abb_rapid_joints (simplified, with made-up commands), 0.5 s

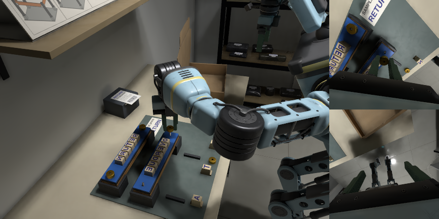R joints 152 34 -81 120 -55 99 -89, 348 -111 276, 0 0 -100, 0 -100 0, 110. L joints 137 59 -102 97 98 -91 161, 529 363 115, 0 0 -100, -83 -56 -1, 25. Torso joints 336. Base. Camera 173 972 694, 43 -69 -58, -87 -50 -4
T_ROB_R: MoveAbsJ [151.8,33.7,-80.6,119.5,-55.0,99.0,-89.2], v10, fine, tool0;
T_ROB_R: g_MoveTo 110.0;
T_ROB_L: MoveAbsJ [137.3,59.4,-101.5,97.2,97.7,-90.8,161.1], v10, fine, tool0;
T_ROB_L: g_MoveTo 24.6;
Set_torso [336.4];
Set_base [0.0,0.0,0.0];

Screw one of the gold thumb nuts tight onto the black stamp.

T_ROB_R: MoveAbsJ [151.8,33.8,-80.7,119.6,-55.1,99.0,-89.2], v10, fine, tool0;
T_ROB_L: MoveAbsJ [136.1,58.0,-101.5,96.6,97.2,-89.7,161.8], v20, fine, tool0;
T_ROB_L: g_MoveTo 12.4;
Set_base [-0.1,0.1,0.0];
